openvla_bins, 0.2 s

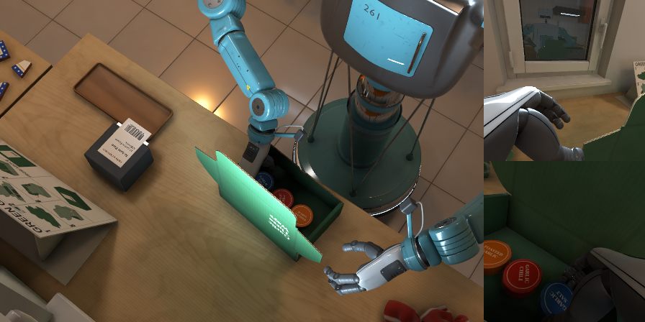R 46 56 1469, 24 52 82, -68 69 -24, 50, tips 15 8 125, 21 73 126, 4 74 125. L 190 192 1162, -56 -7 82, 57 -75 33, 44, tips 15 -18 124, 21 -77 126, 4 -76 125. Base. Camera 1382, -2 -42 -91

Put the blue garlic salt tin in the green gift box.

128 128 128 128 128 128 93 128 126 128 128 129 128 128 128 128 122 123 124 125 128 129 112 128 127 128 128 130 128 128 129 128 128 128 128
